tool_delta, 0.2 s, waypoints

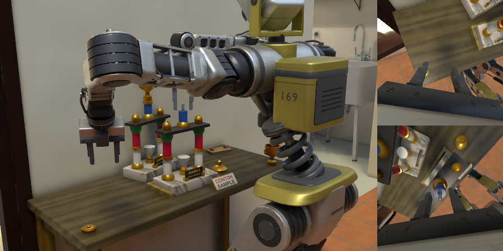R -21 261 1334, 0 100 1, 100 0 2, 40. L -230 346 1055, -7 91 40, 98 0 18, 54. Base. Camera 532, 0 24 97, 100 1 0

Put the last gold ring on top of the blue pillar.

R509510466500502494500 L472485531496496511500 B500500500
